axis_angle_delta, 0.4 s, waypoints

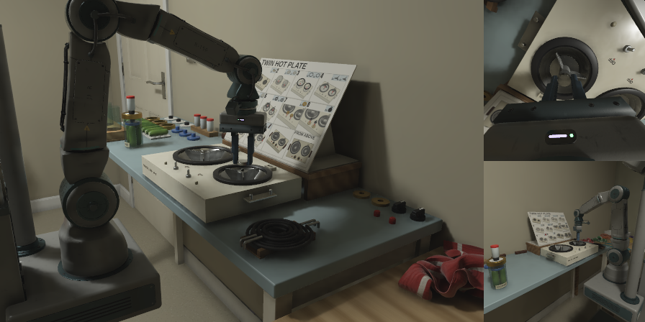R 433 -41 110, -1 0 -100, -73 68 1, 26. Base. Camera -83 -899 412, 49 82 -29, 86 -51 0

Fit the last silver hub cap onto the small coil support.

position: 0.0 0.0 -0.9; gripper: 0.0
base: 0.0 0.0 0.0
